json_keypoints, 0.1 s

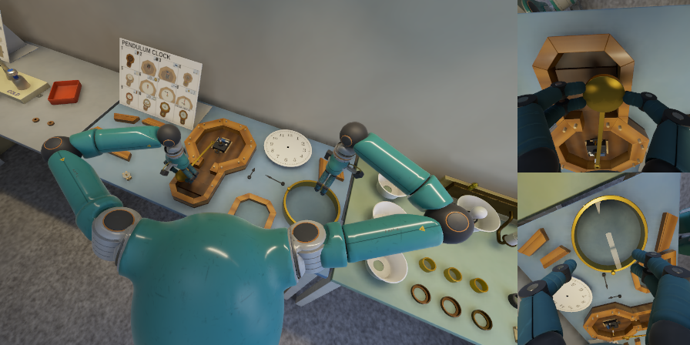R 347 -351 202, 0 0 -100, -81 59 0, 80, tips 0 -49 145, 12 48 147, -12 48 147. L 401 188 84, 1 0 -100, 43 90 0, 47, tips 0 34 131, 12 -30 131, -12 -30 131. Base. Camera -125 -77 907, 57 -4 -82, 4 -100 7
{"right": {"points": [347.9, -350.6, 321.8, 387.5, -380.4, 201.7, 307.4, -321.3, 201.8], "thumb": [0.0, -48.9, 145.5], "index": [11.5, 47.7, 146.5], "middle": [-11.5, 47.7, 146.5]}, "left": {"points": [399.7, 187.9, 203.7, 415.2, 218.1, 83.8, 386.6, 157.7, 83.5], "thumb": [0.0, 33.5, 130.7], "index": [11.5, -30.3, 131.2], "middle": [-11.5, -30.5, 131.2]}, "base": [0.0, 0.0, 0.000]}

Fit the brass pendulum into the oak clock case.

{"right": {"points": [347.9, -350.8, 321.7, 387.8, -380.6, 201.6, 307.3, -321.3, 201.8], "thumb": [0.0, -49.0, 145.4], "index": [11.5, 48.2, 146.4], "middle": [-11.5, 48.2, 146.4]}, "left": {"points": [399.1, 161.7, 182.8, 409.6, 186.2, 62.9, 391.0, 137.7, 62.7], "thumb": [0.0, 15.5, 123.5], "index": [11.5, -16.0, 126.8], "middle": [-11.5, -15.7, 125.5]}, "base": [0.3, 0.0, 0.000]}
